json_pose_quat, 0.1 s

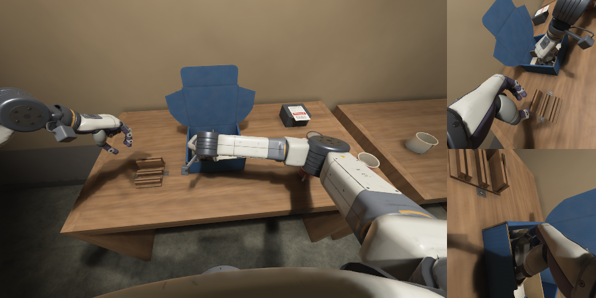R 567 32 837, 25 -27 -93, 74 67 0, 50, tips 15 1 126, 16 88 128, 6 45 63, -11 43 56, -22 42 51. L 500 280 991, 0 0 -100, -76 64 0, 26, tips 15 -26 125, 24 -67 125, 6 -67 126, -10 -40 66, -22 -39 60. Base. Camera 127 -8 1377, 65 -7 -76, -10 -99 0
{"right": {"position": [0.567, 0.032, 0.837], "rotation": [0.171, 0.398, 0.898, -0.075], "gripper": 0.050, "thumb": [0.015, 0.001, 0.126], "index": [0.016, 0.088, 0.128], "middle": [0.006, 0.045, 0.063], "ring": [-0.011, 0.043, 0.056], "little": [-0.022, 0.042, 0.051]}, "left": {"position": [0.500, 0.280, 0.991], "rotation": [0.000, -0.421, 0.907, 0.001], "gripper": 0.026, "thumb": [0.015, -0.026, 0.125], "index": [0.024, -0.067, 0.125], "middle": [0.006, -0.067, 0.126], "ring": [-0.010, -0.040, 0.066], "little": [-0.022, -0.039, 0.060]}, "base": [0.000, 0.000, 0.000]}

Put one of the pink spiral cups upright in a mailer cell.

{"right": {"rotation": [0.172, 0.398, 0.898, -0.074], "gripper": 0.046, "thumb": [0.014, 0.004, 0.126], "ring": [-0.011, 0.043, 0.055]}, "left": {"little": [-0.021, -0.039, 0.060]}}
